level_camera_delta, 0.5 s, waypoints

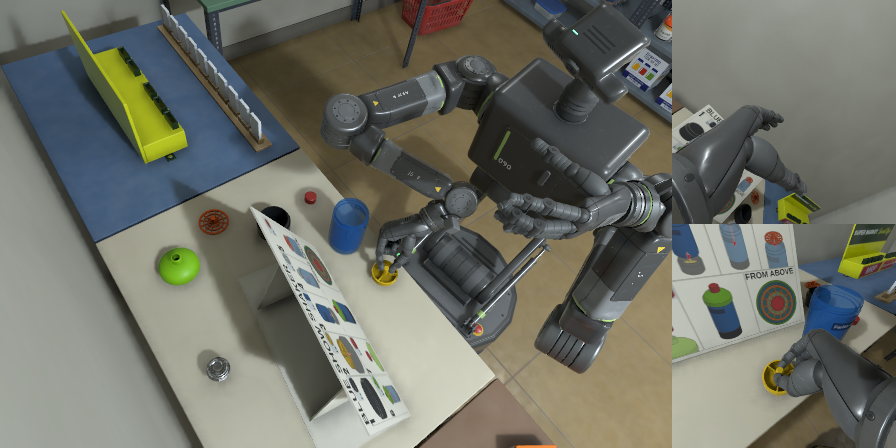R 222 908 475, -14 83 -53, -97 0 26, 0, tips 16 36 124, 17 58 125, 6 44 67, -10 40 59, -21 40 54. L 297 427 368, -85 -9 51, 51 2 86, 96, tips 15 12 123, 21 -106 124, 4 -106 125, -13 -107 122, -28 -104 102. Base. Camera 1723, 10 84 54, 99 -11 0

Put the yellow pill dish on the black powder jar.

R496398501500501500500t501510496i501490497m500501496r499502497l500502497 L500500500500500500500
